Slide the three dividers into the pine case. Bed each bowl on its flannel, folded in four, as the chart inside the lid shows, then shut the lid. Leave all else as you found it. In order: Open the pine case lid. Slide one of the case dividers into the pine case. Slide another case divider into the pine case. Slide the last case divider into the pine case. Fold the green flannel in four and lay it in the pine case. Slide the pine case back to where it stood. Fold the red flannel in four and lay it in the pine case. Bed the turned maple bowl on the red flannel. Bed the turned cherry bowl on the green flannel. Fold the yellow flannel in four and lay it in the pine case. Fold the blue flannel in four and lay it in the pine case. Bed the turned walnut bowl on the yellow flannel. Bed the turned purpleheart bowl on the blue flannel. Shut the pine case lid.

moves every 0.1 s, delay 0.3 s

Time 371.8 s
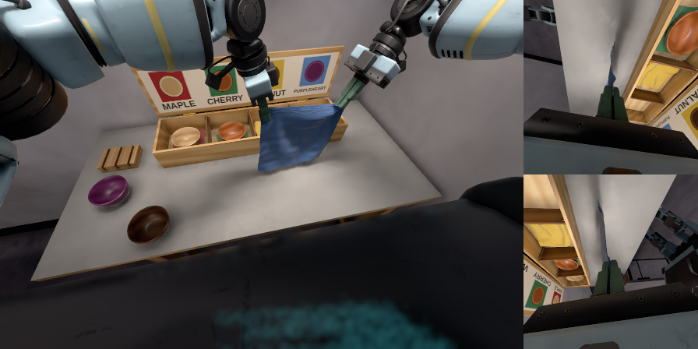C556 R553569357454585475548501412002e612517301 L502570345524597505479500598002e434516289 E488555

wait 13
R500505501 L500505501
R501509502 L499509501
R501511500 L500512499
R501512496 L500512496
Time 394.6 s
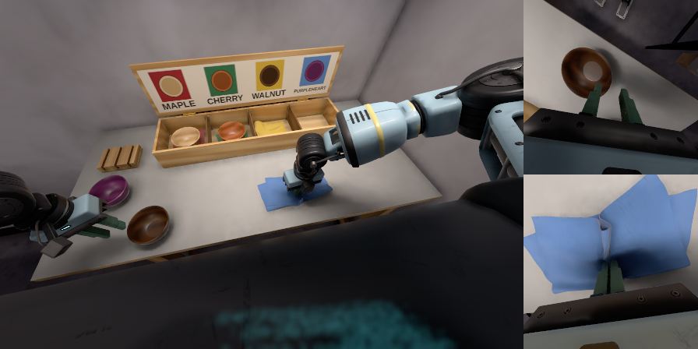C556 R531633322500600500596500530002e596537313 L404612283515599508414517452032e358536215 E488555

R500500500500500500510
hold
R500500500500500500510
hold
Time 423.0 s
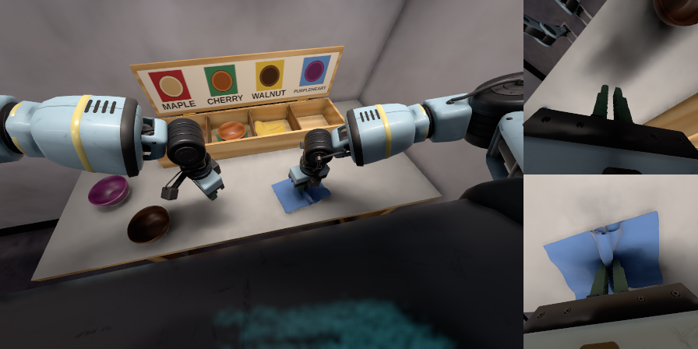C556 R536632326500600500594500535009e602540310 L462612310500600500427500569011e399527280 E488555

hold
R500498500 L490500496500500500503
R500495500 L479499492500500500507
R499492500 L467498487e472494480
R499490500 L459498483500500500504e466494473
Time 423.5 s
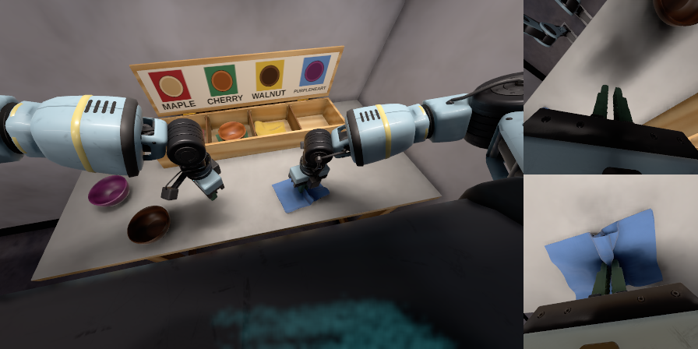C556 R536632326500600500594500534006e602540310 L462613310500600500427500569011e399527280 E488555

R500489500 L455498482e462496467
R500489500 L456498482e464498465
R500489500 L462498484500497500500e470500467
R500488500 L468499487500493499503e476501470
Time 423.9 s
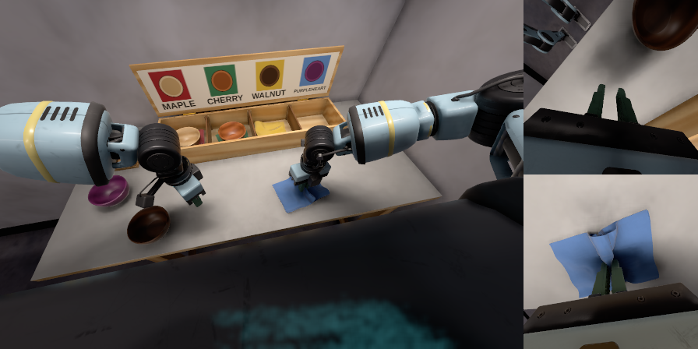C556 R536629326500600500594500534006e602539310 L449612304500600500428500569022e388526272 E488555

R500488500 L477499490499489498500
R500489500 L483501492499486498500
R500489501 L486501494499484499500
R501489500 L487501494499483498500
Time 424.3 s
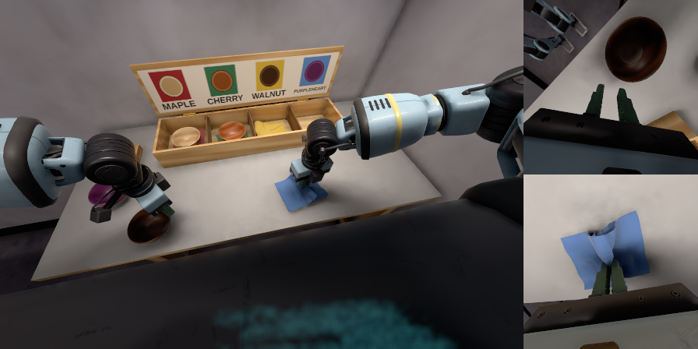C556 R536624326500600500594500534006e604536309 L432611297501600501424500565025e374525257 E488555

R500489500 L488500494500483498500
R499489500 L488501494500483498503
R500489500e501491499 L488501494500483498500
R501489500 L488501494499484498500
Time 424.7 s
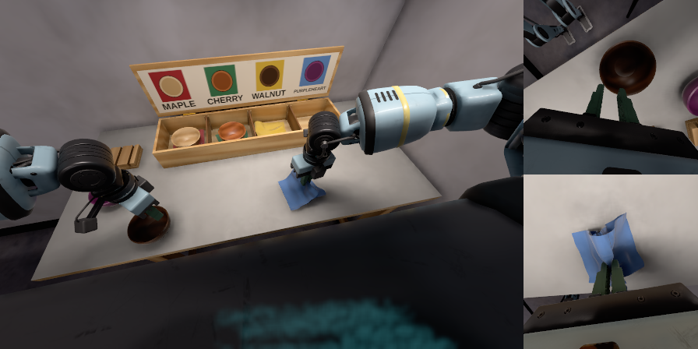C556 R536619326500600500594500534006e605534309 L426612294504600500411504546025e369527249 E488555

R500489500 L487500495499484498500
R500489500 L487500495500483498500e490509478
R500489500 L488501494500483497500
R500488500 L487501494500484497503
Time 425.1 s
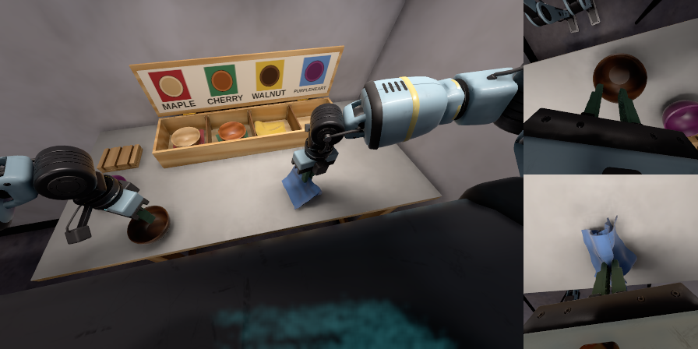C556 R536614326500600500594500534006e605531308 L420612291507600501403507522028e365529241 E488555

R500489500 L487500495500484498500
R500489500 L488501495499484498500
R500489500 L488501494499483498500
R500489500 L487501494500483498500
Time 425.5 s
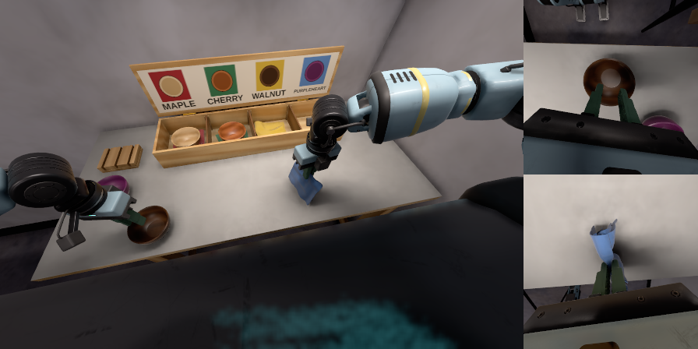C556 R536609326500600500594500534006e606528307 L415612288511599503401511496031e361533231 E488555

R500489500 L487501494500484498500
R500489500 L488500494500485498500
R500491501 L490500496500487498500
R500494501 L493501497499490499500
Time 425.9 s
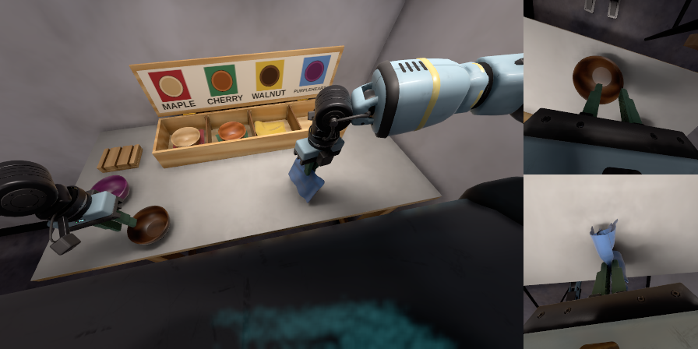C556 R536604326500600500594500534006e607526306 L409612286513599506405514471031e359535223 E488555

R500497500 L496501499
L499500500500499500500
hold
hold
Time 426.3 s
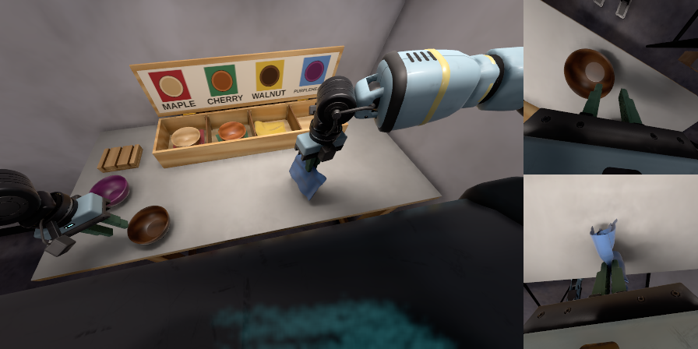C556 R536600326500600500594500534006e607525306 L405613284515599508413517453031e358537217 E488555

hold
hold
hold
hold
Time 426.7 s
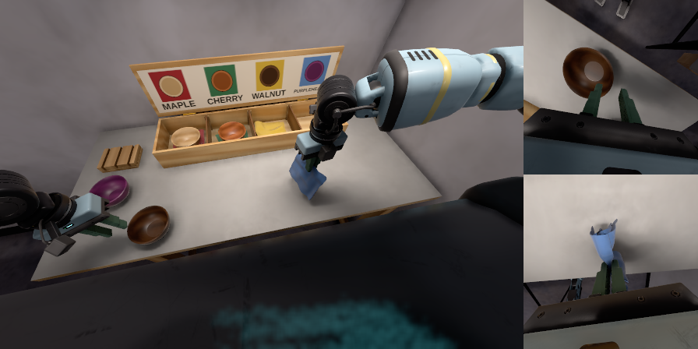C556 R536600326500600500594500534006e608525306 L404613284515599508414517452031e358537216 E488555

hold
hold
hold
hold
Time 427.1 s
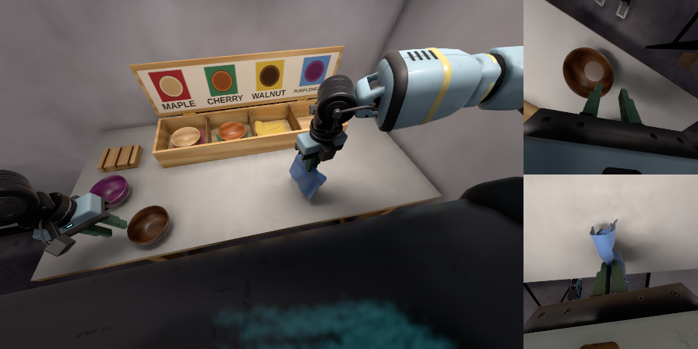C556 R536600326500600500594500534006e608525306 L404613284515599508414517452031e358537216 E488555

hold
hold
hold
hold
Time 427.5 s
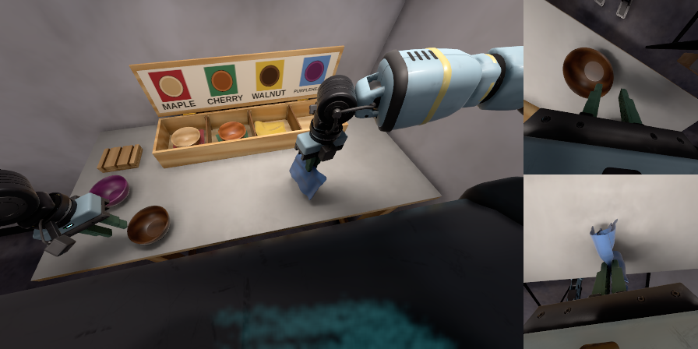C556 R536600326500600500594500534006e608525306 L404612284515599508414517452031e358537216 E488555

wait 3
R499498501500495500500 L500505500
R497497502500490500500 L501511500
R496496503500487500500 L502516501
R496495503500485500500 L503518502500500500496
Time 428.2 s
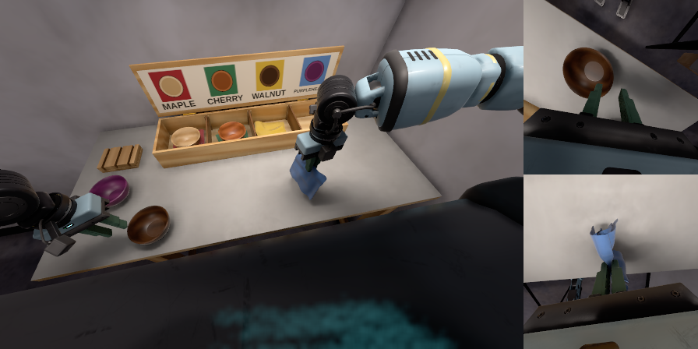C556 R536600326500600500594500535006e607525306 L404613284515599508414517452031e358537216 E488555

R495495504500484500500e495495502 L503518502
R495494504500483500500e495495502 L503517501500500500494
R495494504500482500500e496497502 L502514501
R495494504500481500500e496498502 L502511501
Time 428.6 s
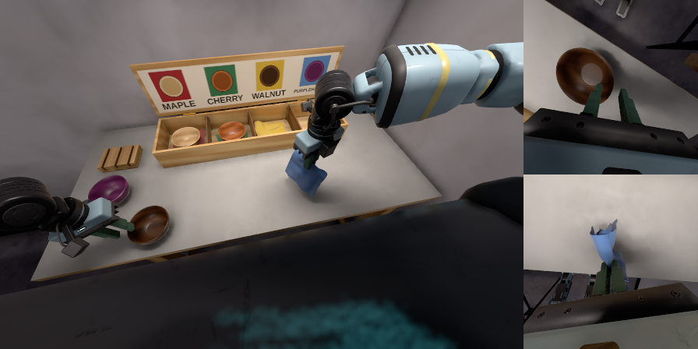C556 R534598327500600500584500554006e606524306 L405620284514599508414516452027e359538219 E488555

R495493504500481500500e496498502 L501506501
R495494504500481500500e496498502 L500503500500500500488
R495495504500481500500e496499502
R494493504500481501500e495499502 L500500500501500499488
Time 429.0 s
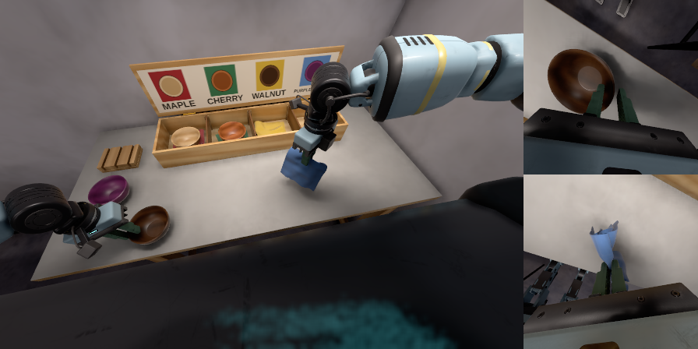C556 R532595329500600500566500575005e604523307 L406625285514599508414516452024e359539223 E488555

R494494504499481500500e496498502
R495495504500481500500e495497502 L500500500500500500500
R495493504500481500500e495498502
R495494504500482500500e496500502
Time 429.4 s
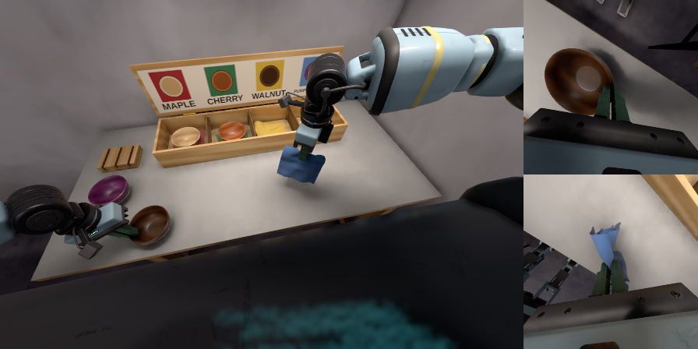C556 R529593331500600500542500591005e602522308 L406626285515598509414517452005e359539223 E488555

R495494504500482500500e495498502
R495494504500481500500
R494494504500481500500
R495494504500481500500
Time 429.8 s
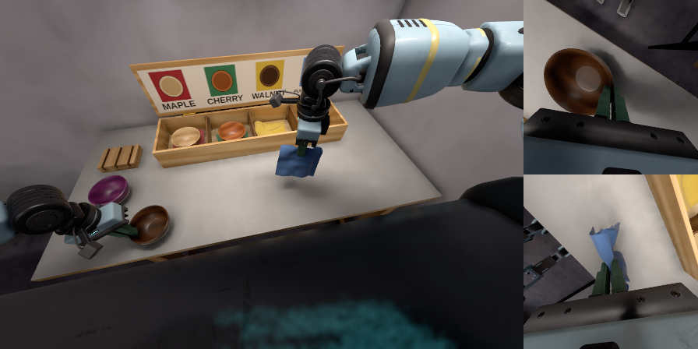C556 R527590333500600500515500599005e600521309 L406626285515599508414517452005e359539223 E488555

R495494504500481500500 L500497500
R495494504500481500500 L500494500
R495494504500481500500 L500491500
R495494504500481500500 L500489500
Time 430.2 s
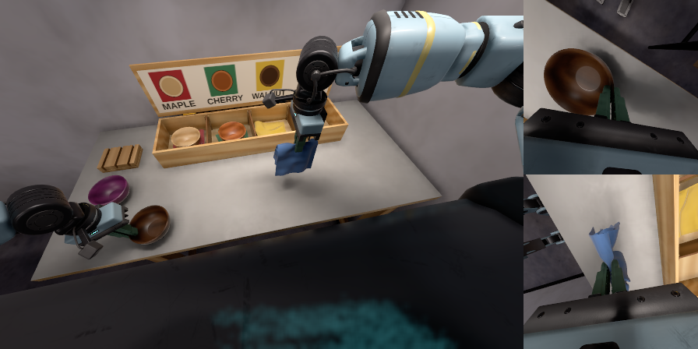C556 R525587334500600500485500599005e598521310 L406626285515599508414517452005e359539223 E488555

R494494504500481500500 L500488500
R495494504500482500500 L501488500
R495494504499482500500 L500488500
R495494504499481500500e494498502 L500488500
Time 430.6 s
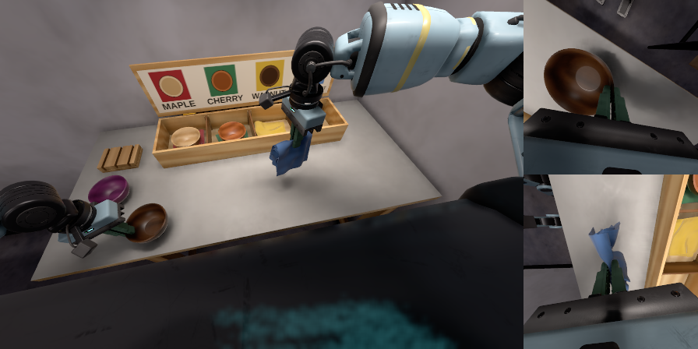C556 R522585336500600500457500590005e595521311 L406622285515599508414517452005e359539221 E488555

R494495504500481500500e493497502 L500488500
R495497504500481500500e494499502 L500487500
R495498504500481501500e495501502 L500487500
R495500504500481501500e495501502 L500488500
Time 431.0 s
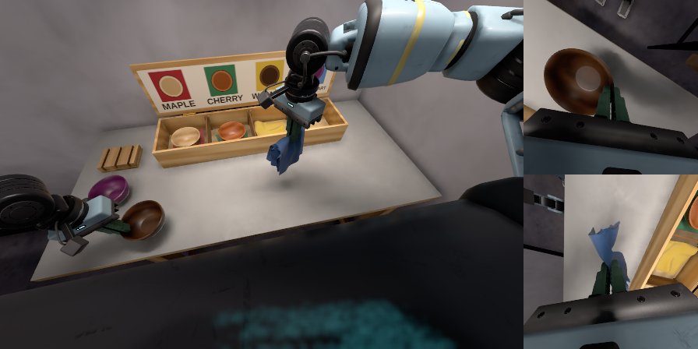C556 R520582338500600500434500575005e593520312 L406616284515599508414517452005e359538219 E488555

R495500504500481500500e494500502 L500488500
R495500504500481500500e493503503 L500488500
R494500504500481500500 L500488500
R495501504500481500500 L500488500
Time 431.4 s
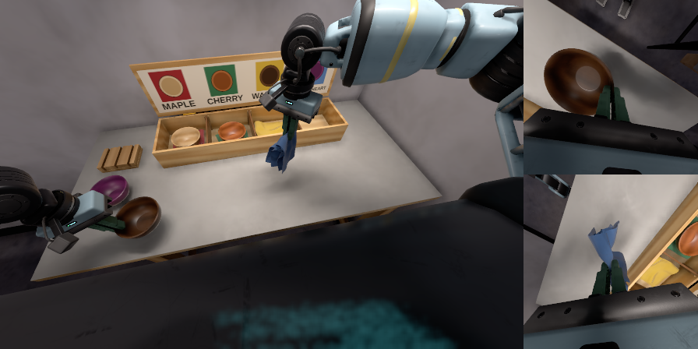C556 R518581339500600500415500553005e591520313 L406611285515599508414517452005e358537218 E488555

R495500504500481500500 L500488500
R495500504500482500500 L500488500
R495500504500482500500 L500488500
R495500503500482500500 L500488500
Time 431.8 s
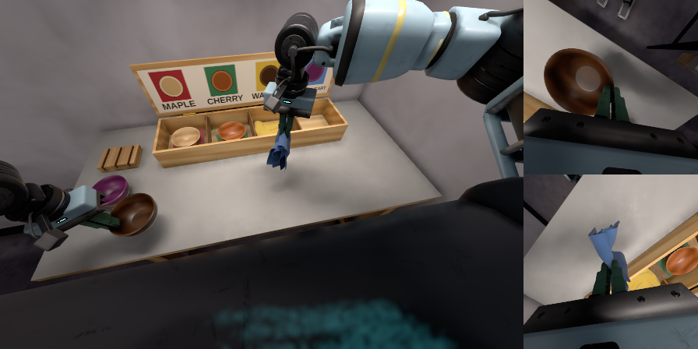C556 R515582341500600500403500526005e588522314 L406606285515598508414517452005e358536216 E488555

R495500503500483500500 L500488500
R496499504500484500500 L500488500
R496500503500486500500 L500491500
R497500502500489500500 L500493500
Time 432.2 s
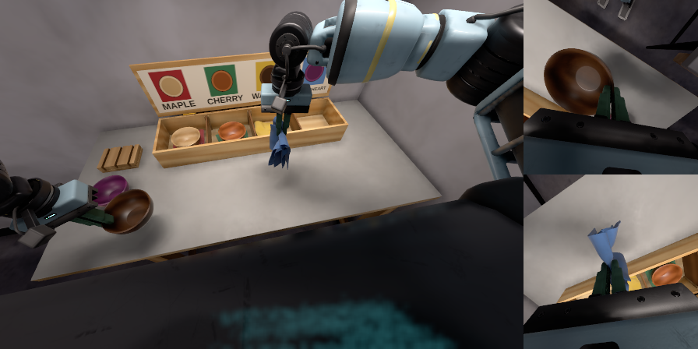C556 R513582343500600500400500498005e585523315 L406600285515598508414517452005e358535215 E488555

R498500501500494500490
L500499500
hold
hold
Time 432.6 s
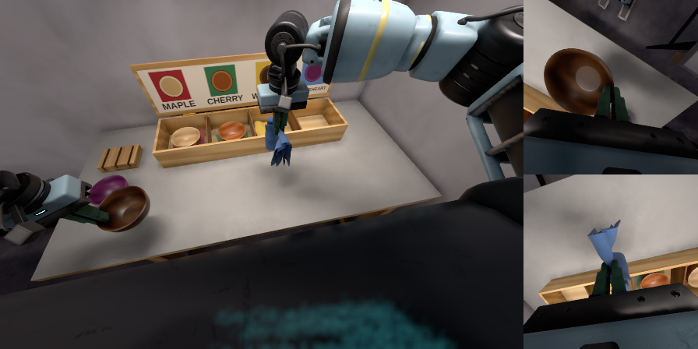C556 R512581344500600500402500480005e583524316 L406596285515598509414517452005e358534215 E488555

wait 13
B501500500
B508497500
B519492500
B531487500
B541483500
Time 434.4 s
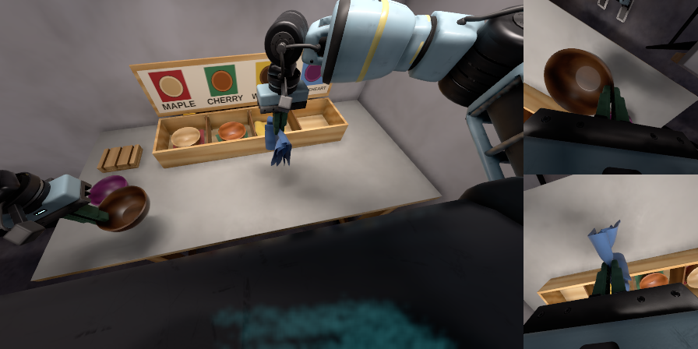C556 R512581344500600500402500479005e583524316 L406597285515598509414517452005e358534215 E488555

B550480501
B555478501
B556477500
B556478500
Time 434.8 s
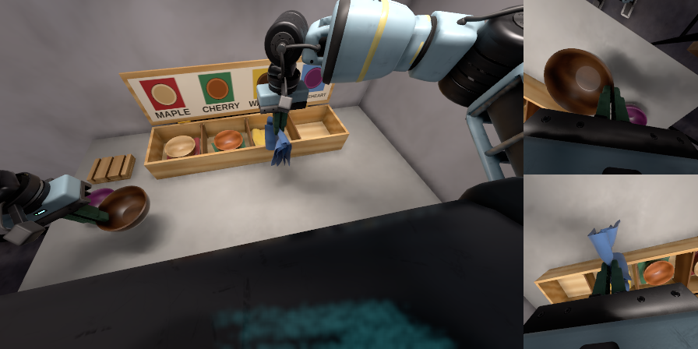C556 R511581344500600500402500479005e583524313 L406596285515598509414517452005e358534212 E488555

B552479501
B546481501
B538485500
B527489500
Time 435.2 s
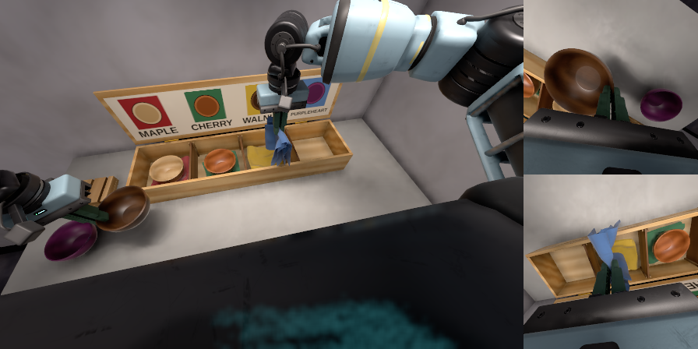C556 R511582344500600500402500479005e583524312 L406596284515599508414517452005e358534211 E488555

B514494500
hold
hold
hold
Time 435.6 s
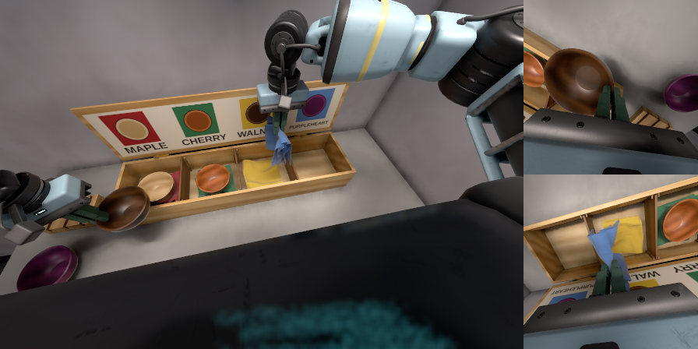C556 R511582344500600499402500479005e583524313 L406597284515599508414517452005e358534213 E488555

hold
hold
hold
hold
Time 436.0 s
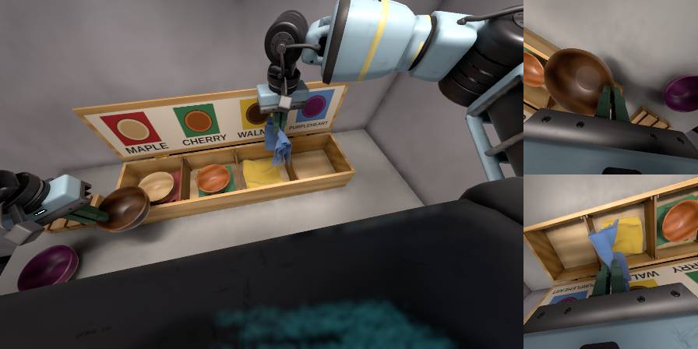C556 R511581344500600500402500479005e583524316 L406597285515598509414517452005e358534215 E489555

hold
hold
hold
hold
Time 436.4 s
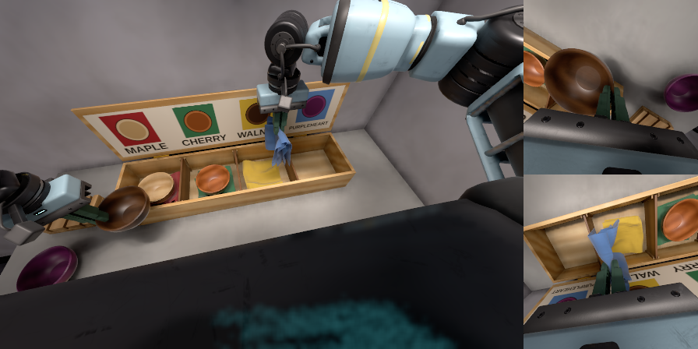C556 R511581344500600500402500479005e583524316 L406597285515598508414517452005e358534215 E488555

hold
R500504499
R500509498
R501515498
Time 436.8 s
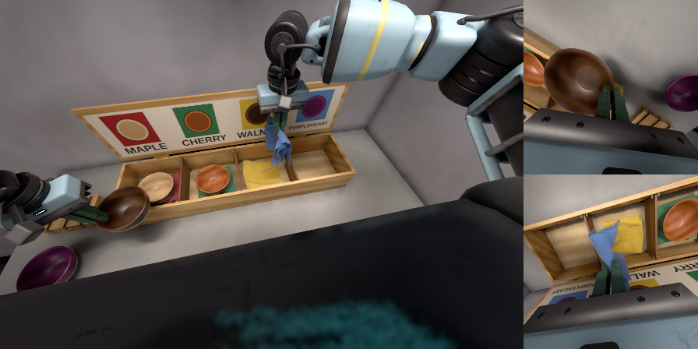C556 R511581344500600500402500479005e583524316 L406597285515598508414517452005e358534215 E488555

R502518498
R502522498
R501524499
R503524500
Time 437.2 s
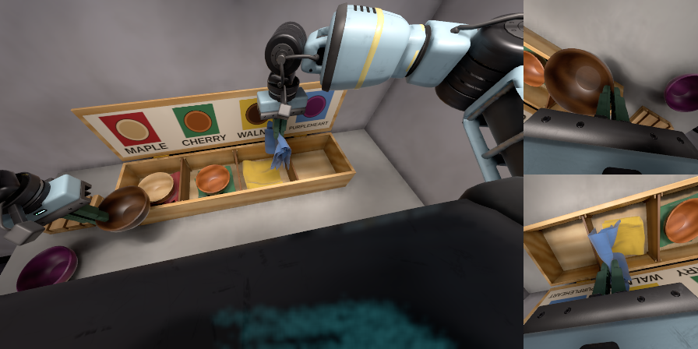C556 R512586343500600500402500479005e584526316 L406597285515598508414517452005e358534215 E488555

R505523501
R510519502
R514515503
R518513504500500502500
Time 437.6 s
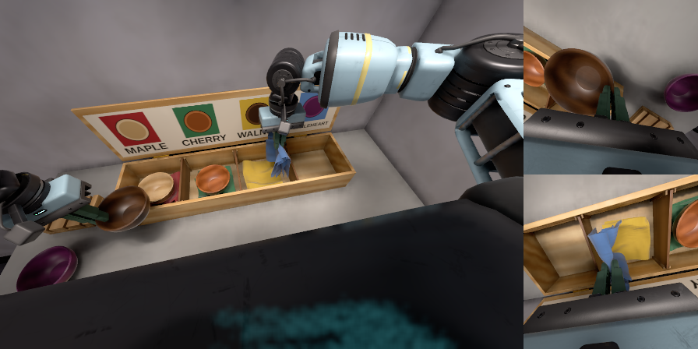C556 R513597343500600500402500479005e584531316 L406597285515598508414517452005e358534215 E488555

R520512504
R522511504500500503500
R522511504499500504500e521504492
R523513504499500505500
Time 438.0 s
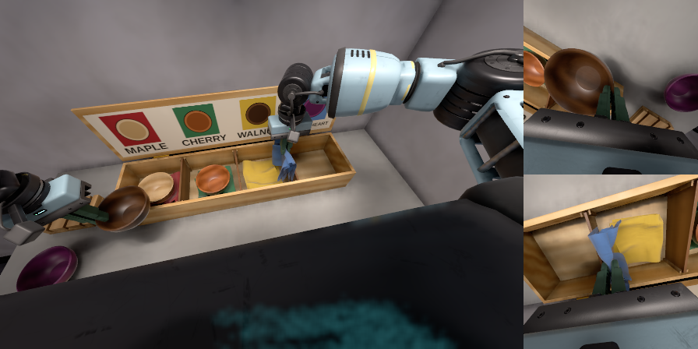C556 R520604345499600500402499480005e589535315 L406597285515598508414517452005e358534215 E489555

R524514505499500505500
R525515504499500505500
R525515505499500505500
R525517505499500505500
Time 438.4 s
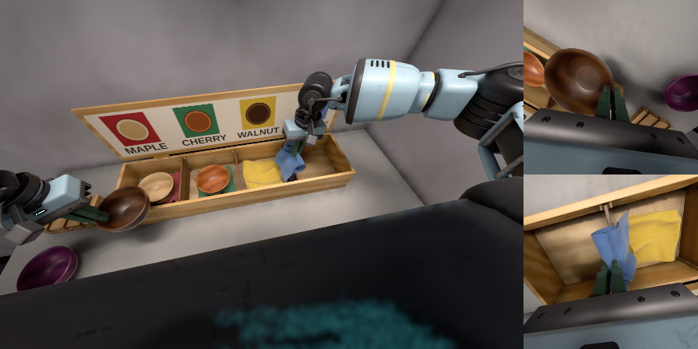C556 R529609347493600499402492480005e599538312 L406597285515598509414517452005e358534215 E488555

R524518505499500505500
R523518504499499504500
R522517504499500504500
R520515504
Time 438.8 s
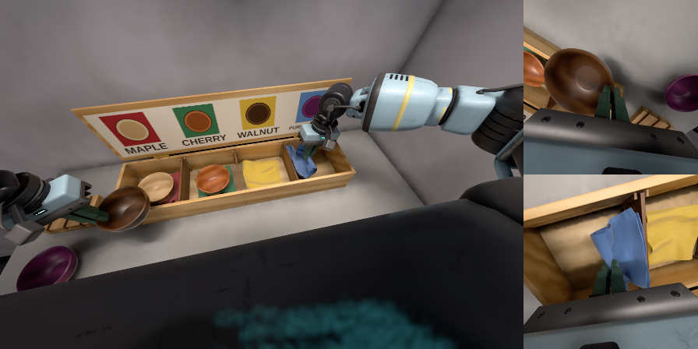C556 R540616349485599497403484480005e608542307 L406597285515598508414517452005e358534215 E488555

R518514503500500501500
R516512503
R513510503
R510507502500500499500
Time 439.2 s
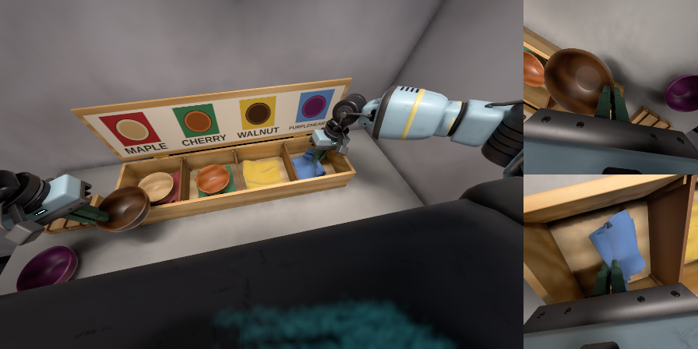C556 R549623351480598496404480480005e614546303 L406597285515598508414517452005e358534215 E488555

R508505501
R505502501501500499500
hold
R500500500
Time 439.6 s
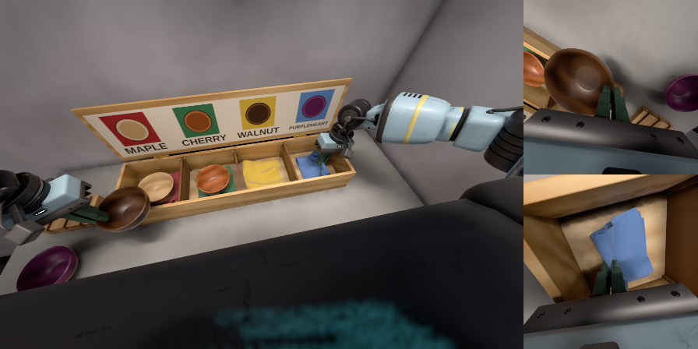C556 R555627352481598496404480480005e615548301 L406597285515598508414517452005e358534215 E488555

hold
R500500500499500500510
R500500500499500500505
R501500500500500500504
R503500500
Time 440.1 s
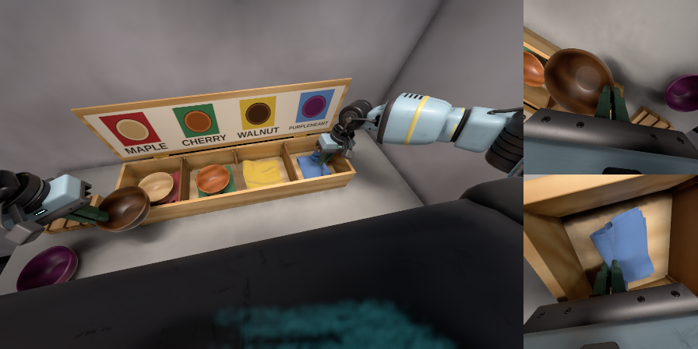C556 R556628352482598497404481480005e616548301 L406597285515598508414517452005e358534215 E488555

R504500501501500499500
R504500501501500498500
R503500501500500497500e498495502
R505499501500500495500
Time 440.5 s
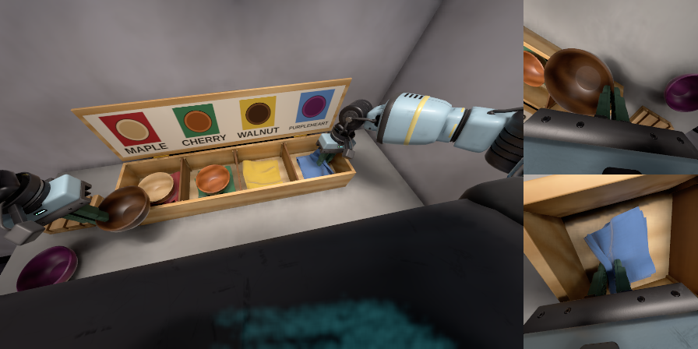C556 R556628352482598496404481480015e616548301 L406597285515598508414517452005e358534215 E488555

R507498501501499493500
R508498501502499493500
R508496502502500493500
R506492502501500493500
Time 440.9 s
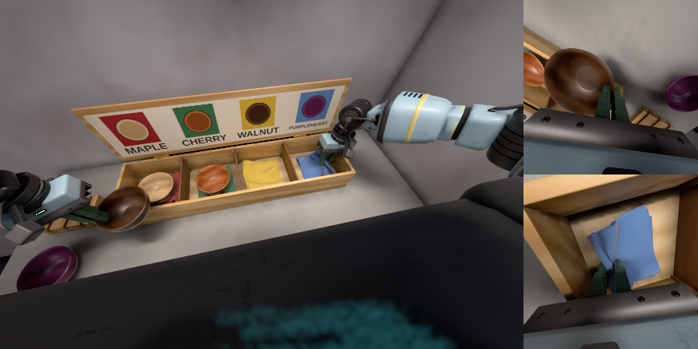C556 R558628353487599497403486480015e615547301 L406597285515598508414517452005e358534215 E488555

R504488501501500494500
R502483500
R501479500
R498477499
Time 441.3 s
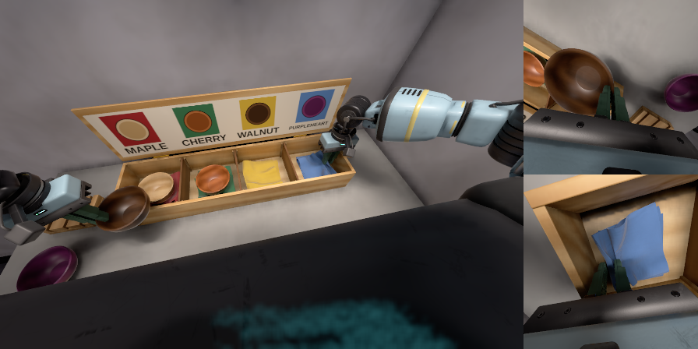C556 R561625354497600499402497479015e614545302 L406597285515598508414517452005e358534215 E488555

R496478499
R497486500
hold
R500500500
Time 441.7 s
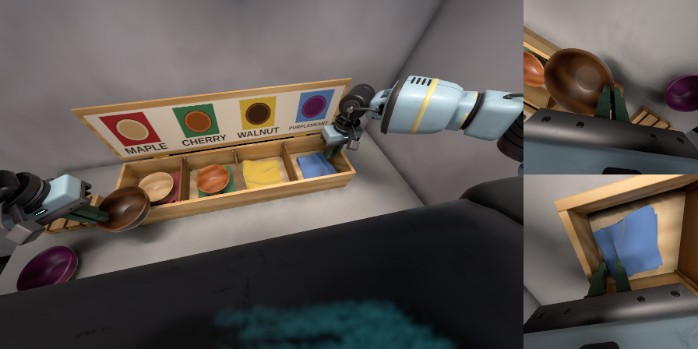C556 R562617353500600500402500479015e615541302 L406597285515598508414517452005e358534215 E488555

R500500500
R500498500 L501500501
R499492499 L506500504500499500500
R497485497 L512499508499497500500
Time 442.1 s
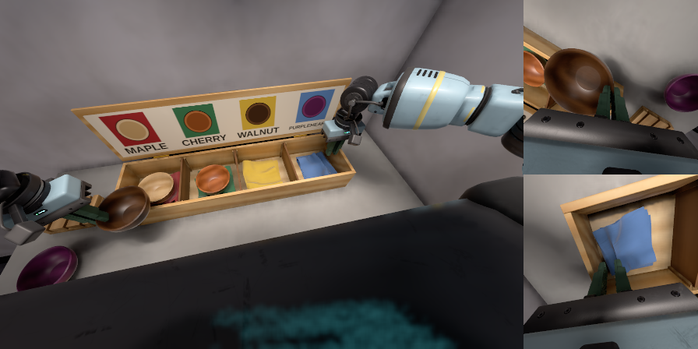C556 R561613353500600500402500479015e616540302 L406597285515598508414517452005e358534215 E488555

R495478493 L520499513499496499500
R493474489e502487498 L526500518498495499500
R490477483 L528500519498494499500
R488484478 L528500519499494499500
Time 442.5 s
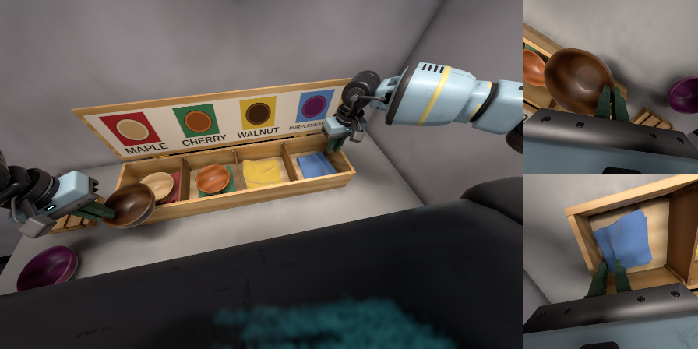C556 R560609352500600500402500479015e616539301 L410596287515599508415517449005e359533219 E488555

R486491473 L528500519499494499500
R485494470 L528499519499494499500e515493535
R484497468 L529499518498494500500e516491534
R484498468 L529499517499494500500e517494532
